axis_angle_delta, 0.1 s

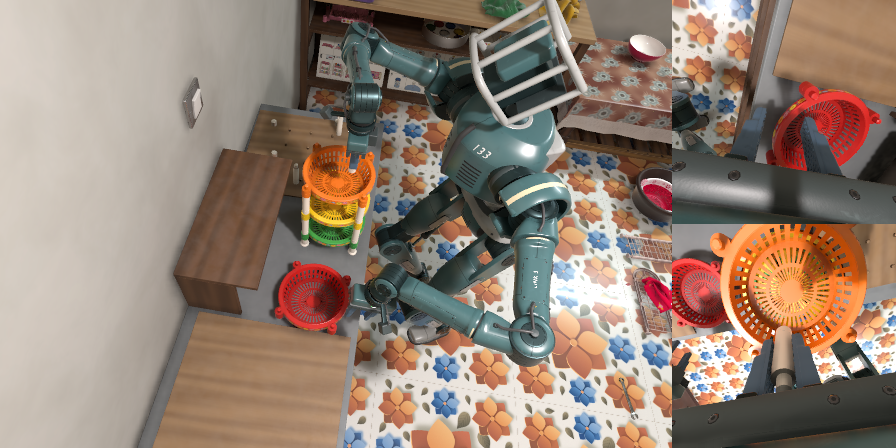R 407 -39 360, 0 -2 -100, -37 -93 2, 19. L 460 278 129, 23 -7 -97, 92 -32 24, 40. Base. Camera 713 675 1219, -20 -52 -83, -96 25 8

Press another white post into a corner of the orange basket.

right position: -0.8 4.8 0.7; rotation: 0.90 -0.42 0.14 0.3; gripper: 0.0
left position: 0.0 0.0 0.0
base: 0.0 0.0 0.0
